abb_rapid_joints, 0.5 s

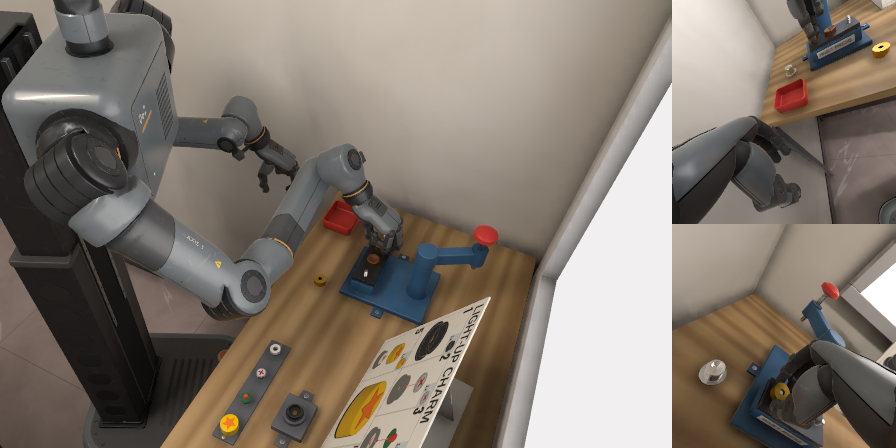R joints 40 12 -62 87 3 -97 95, 554 31 75, 0 0 -100, 89 -47 0, 20, tips 17 28 123, 25 66 124, 6 62 125, -13 41 66. L joints -42 12 -20 141 -7 -67 15, 314 237 44, -10 -1 -99, -99 -5 10, 40, tips 17 -18 123, 26 -75 124, 6 -75 125, -13 -40 67. Torso joints 728. Base. Camera 386 -759 932, 6 70 -71, 100 -2 6
T_ROB_R: MoveAbsJ [39.6,11.7,-62.3,87.4,2.9,-97.3,94.8], vmax, fine, tool0;
T_ROB_R: g_MoveTo 19.6;
T_ROB_R: Set_thumb [17.3,28.0,123.5];
T_ROB_R: Set_index [25.2,65.9,124.4];
T_ROB_R: Set_middle [5.6,62.3,124.5];
T_ROB_R: Set_ring [-13.1,40.5,66.2];
T_ROB_L: MoveAbsJ [-42.4,12.4,-19.7,140.7,-7.4,-67.3,15.4], vmax, fine, tool0;
T_ROB_L: g_MoveTo 40.4;
T_ROB_L: Set_thumb [16.6,-18.2,123.4];
T_ROB_L: Set_index [26.1,-75.3,124.3];
T_ROB_L: Set_middle [5.6,-75.0,124.7];
T_ROB_L: Set_ring [-13.1,-40.2,66.7];
Set_torso [727.8];
Set_base [0.0,0.0,0.0];

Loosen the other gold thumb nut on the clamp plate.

T_ROB_R: MoveAbsJ [39.0,22.1,-64.5,97.0,8.0,-82.4,77.7], vmax, fine, tool0;
T_ROB_R: g_MoveTo 1.1;
T_ROB_R: Set_thumb [19.2,56.2,112.8];
T_ROB_R: Set_index [24.2,50.5,119.5];
T_ROB_R: Set_middle [5.6,49.8,118.4];
T_ROB_R: Set_ring [-13.2,40.6,61.1];
T_ROB_L: MoveAbsJ [-42.5,12.3,-19.8,140.7,-7.6,-67.2,15.4], vmax, fine, tool0;
T_ROB_L: g_MoveTo 40.7;
T_ROB_L: Set_thumb [16.7,-18.1,123.4];
T_ROB_L: Set_index [25.9,-75.0,124.3];
T_ROB_L: Set_ring [-13.2,-40.4,65.9];
